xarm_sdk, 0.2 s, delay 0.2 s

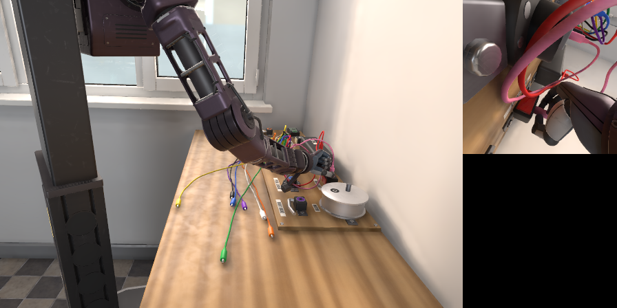R 564 -276 52, 70 -63 -35, 69 72 8, 1, tips 13 30 89, 15 51 92, 5 36 58, -8 34 51, -18 33 45. Base. Camera -176 -764 420, 55 76 -36, 82 -58 3
arm.set_servo_cartesian([564.4, -275.7, 51.9, 167.1, 68.8, 124.3])
arm.set_gripper_position(13)
arm.move_thumb(12.8, 29.9, 89.3)
arm.move_index(15.2, 51.1, 91.9)
arm.move_middle(5.5, 36.4, 58.2)
arm.move_ring(-8.5, 34.0, 51.0)
arm.move_little(-18.1, 33.2, 45.3)
base.move(0.0, 0.0, 0.0)

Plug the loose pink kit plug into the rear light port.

arm.set_servo_cartesian([563.7, -277.2, 50.9, 167.5, 68.8, 124.5])
arm.set_gripper_position(130)
arm.move_thumb(14.6, 22.2, 90.7)
arm.move_index(13.7, 56.7, 91.4)
arm.move_middle(5.5, 36.8, 62.0)
arm.move_ring(-8.5, 33.9, 54.0)
arm.move_little(-17.6, 32.8, 49.9)
base.move(0.0, 0.2, 0.0)
